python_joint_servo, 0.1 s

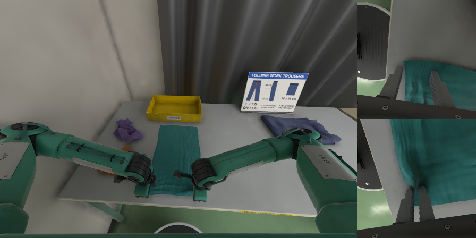R joints 70 32 -105 133 -120 84 18, 322 -82 14, 1 1 -100, 100 -5 0, 9. L joints 78 40 -111 136 62 -78 7, 332 136 21, 0 0 -100, 100 -6 0, 46. Torso joints 632. Base. Head 0 42. Camera 138 0 630, 74 0 -67, 0 -100 0
right.servo_j([1.227, 0.551, -1.825, 2.328, -2.094, 1.466, 0.322])
right.gripper.move(0.009)
left.servo_j([1.356, 0.699, -1.931, 2.375, 1.088, -1.355, 0.130])
left.gripper.move(0.046)
torso.move(0.632)
base.move(0.000, 0.000, 0.000)
head.move(-0.001, 0.733)

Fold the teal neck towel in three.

right.servo_j([1.226, 0.551, -1.828, 2.326, -2.097, 1.466, 0.321])
right.gripper.move(0.008)
left.servo_j([1.355, 0.699, -1.930, 2.365, 1.088, -1.352, 0.123])
left.gripper.move(0.048)
